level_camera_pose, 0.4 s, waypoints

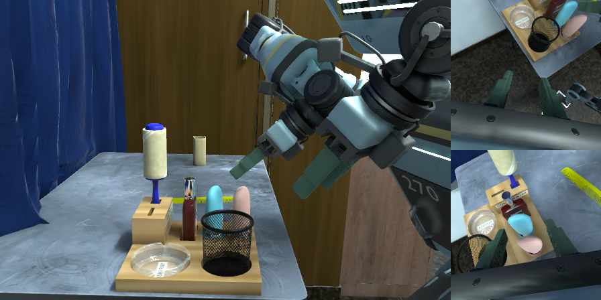R 38 212 742, -70 69 19, 27 1 96, 61. L 114 149 463, -43 80 41, 70 0 72, 42. Base. Camera 373, 1 24 97, 100 -3 0
R509553436430569519527501596061 L528537366457580541570500572042 B500500500

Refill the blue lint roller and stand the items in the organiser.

R507550451432572511517501599050 L528537366457581541569500572042
